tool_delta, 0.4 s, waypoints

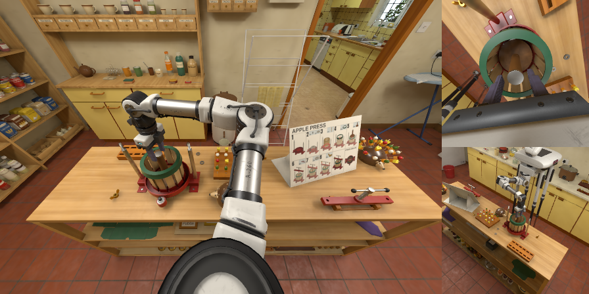R -263 448 425, -1 100 0, 26 0 97, 50. Base. Head 0 44. Camera 667, 0 69 72, 100 0 0

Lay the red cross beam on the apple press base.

R444487445500499495494
